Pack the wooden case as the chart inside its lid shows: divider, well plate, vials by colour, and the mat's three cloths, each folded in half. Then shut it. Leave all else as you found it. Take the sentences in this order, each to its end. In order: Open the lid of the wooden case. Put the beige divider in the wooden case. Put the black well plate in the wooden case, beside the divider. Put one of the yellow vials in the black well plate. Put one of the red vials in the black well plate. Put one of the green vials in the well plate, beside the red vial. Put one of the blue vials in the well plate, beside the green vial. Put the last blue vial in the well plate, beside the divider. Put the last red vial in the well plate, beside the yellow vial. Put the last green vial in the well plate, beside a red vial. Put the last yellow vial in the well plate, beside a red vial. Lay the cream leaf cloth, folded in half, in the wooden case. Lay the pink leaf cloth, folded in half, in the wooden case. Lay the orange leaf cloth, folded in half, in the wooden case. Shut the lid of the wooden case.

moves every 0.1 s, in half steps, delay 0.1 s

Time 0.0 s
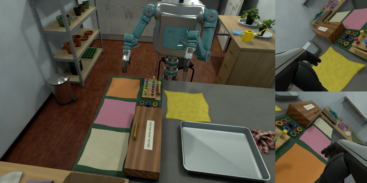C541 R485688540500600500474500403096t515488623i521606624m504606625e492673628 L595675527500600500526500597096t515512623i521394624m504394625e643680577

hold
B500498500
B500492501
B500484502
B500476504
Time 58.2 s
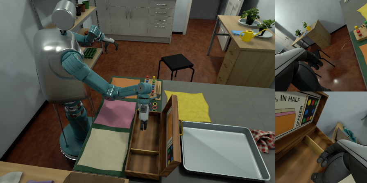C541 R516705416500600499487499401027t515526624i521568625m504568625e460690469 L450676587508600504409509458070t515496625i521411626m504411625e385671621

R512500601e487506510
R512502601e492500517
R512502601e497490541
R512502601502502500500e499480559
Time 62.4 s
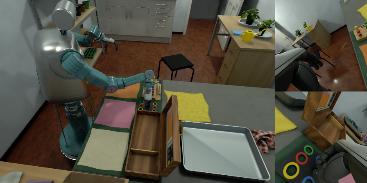C541 R526726475500600500485500401009t516535624i521558625m504559625e459685483 L450676587508600504409509458070t515496625i521411626m504411625e385671621

Rm501493497
Ri500489495
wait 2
R500496500
R500490500
R500484500
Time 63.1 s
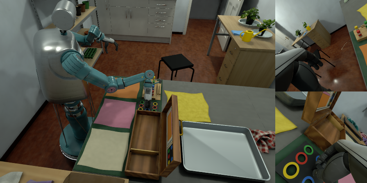C541 R525726475500600500485500401009t516535624i521558624m504558625e459685483 L450676587508600504409509458070t515496625i521411626m504411625e385671621

R500482500
R500474500e501494512
R500468500e501490522
R500462500e499486526
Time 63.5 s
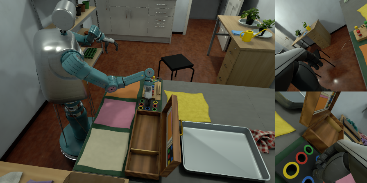C541 R526721475500600500485500401009t516535624i521558624m504558625e459685484 L450676587508600504409509458070t515496625i521411626m504411625e385671621

R500460500e501484526
R500458500e501482528
R500460500e503482526
R500462502e502482522
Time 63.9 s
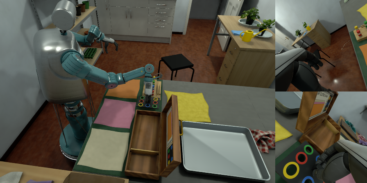C541 R525713475500600501485501401009t516535624i521558624m504558625e459682490 L450676587508600504409509458070t515496625i521411626m504411625e385671621

R500470500e504486516
R500482500e503492510
hold
hold
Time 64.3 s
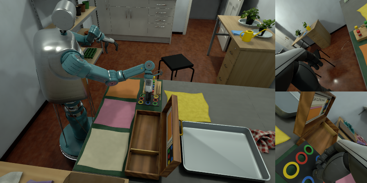C541 R526707475500600500485500401009t516535624i521558624m504558625e459679493 L450676587508600504409509458070t515496625i521411626m504411625e385671621

hold
R495498476
R490494451
R483492425
R482492413
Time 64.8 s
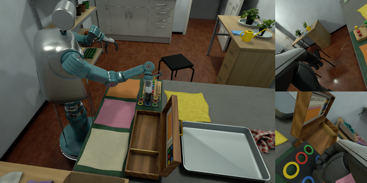C541 R525707471500600500485500401009t516535624i521558624m504558625e459681491 L450676587508600504409509458070t515496625i521411626m504411625e385671621

R481494408
R483496405498500500500t501519493i499490496m500492496e498528446
R485496403e501526437
R487498405e501522441
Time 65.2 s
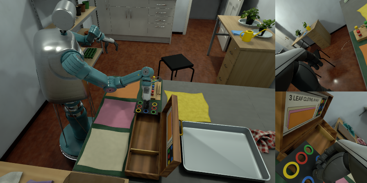C541 R521706451500600500485500401009t516535624i521558624m504558625e458687482 L450675587508600504409509458070t515496625i521411626m504411625e385671621

R487498405500498500500
R487500405
R489498405
R489500405
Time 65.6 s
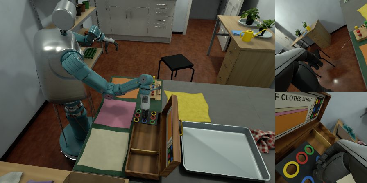C541 R518705431500600500486500401009t516535624i521558624m504558625e458690470 L450676587508600504409509458070t515496625i521411626m504411625e385671621

R489500405
R489500405
R489498405
R489500405
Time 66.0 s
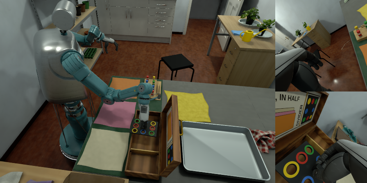C541 R516705411500600500486500401009t516535624i521558624m504558625e460691459 L450675587508600504409509459070t515496625i521411626m504411625e385671621

R491500404498498500500e509492459
R491500404e512488462
R491500406
R491504404
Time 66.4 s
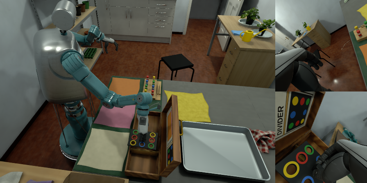C541 R514706390500600500487500401009t516535624i521558624m504558625e462689450 L450675587508600504409509459070t515496625i521411626m504411625e385671621

R497514406500496502500
R502522411500496504500
R504522431498496504500
R503518453
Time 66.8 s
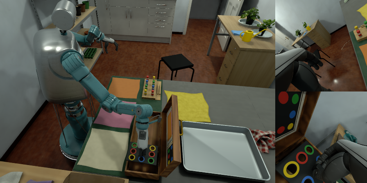C541 R514708370498600500488500401009t516535624i521558624m504558625e464686438 L450676587508600504409509459070t515496625i521411626m504411625e385671621

R501510478
hold
hold
hold
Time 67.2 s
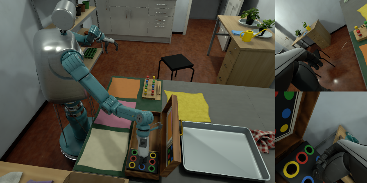C541 R514711364497600500489499401009t516535624i521558624m504558625e464684434 L450676587508600504409509458070t515496625i521411626m504411625e385671621

hold
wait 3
R502502502502496500500
R502504502502492498500
R502506500502494498500t500519493i500491497m501492496
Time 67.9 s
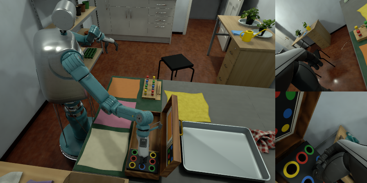C541 R514711364497600500491500400009t516535624i521558624m504558625e464684434 L450675587508600504409509458070t515496625i521411626m504411625e385671621

R500506500
R500504500
hold
hold
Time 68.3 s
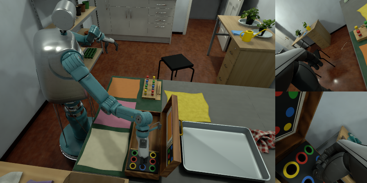C541 R515712364498600501493500400009t516535624i521559625m505558625e463685434 L450675587508600504409509458070t515496625i521411626m504411625e385671621

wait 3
R498500498498502498500
hold
hold
R500500500
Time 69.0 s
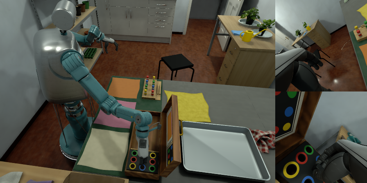C541 R514713364499600500492500400009t516535624i521559625m505558625e463685434 L450675587508600504409509458070t515496625i521411626m504411625e385671621

R500502500
R500504500
R500504500
R500504500
R500504500
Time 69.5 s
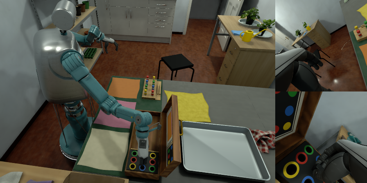C541 R514713364499600500492500400009t516535624i521559625m505558625e463685434 L450675587508600504409509458070t515496625i521411626m504411625e385671621

R500504500
R500504500
R500504500
R500504500
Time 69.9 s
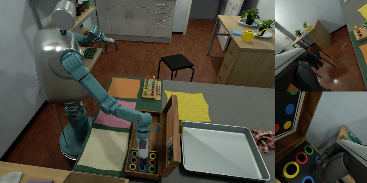C541 R514714364499600500492500400009t516535624i521559625m505558625e462686434 L450675587508600504409509458070t515496625i521411626m504411625e385671621

R500504500
R500504500
R500504500
R500506500
